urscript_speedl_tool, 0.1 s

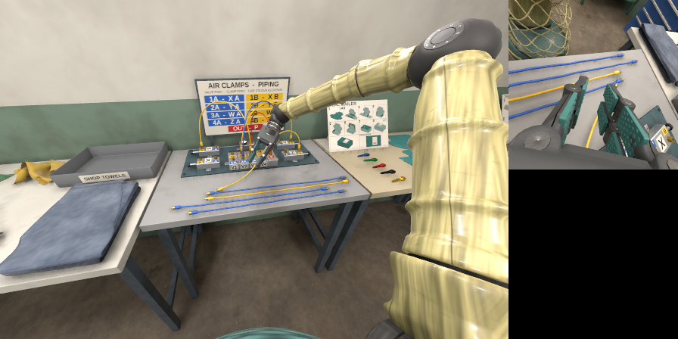R 3 375 615, -49 69 -53, -86 -27 44, 27. Base. Head -18 34. Camera 510, 0 57 82, 100 0 0

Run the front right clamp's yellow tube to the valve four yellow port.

speedl(in_tool([0.025, 0.138, 0.152, -0.19, 0.29, 0.63]), a=5)
rq_move(194)
set_base([0.000, 0.000, 0.00])
set_head([0.00, 0.00])
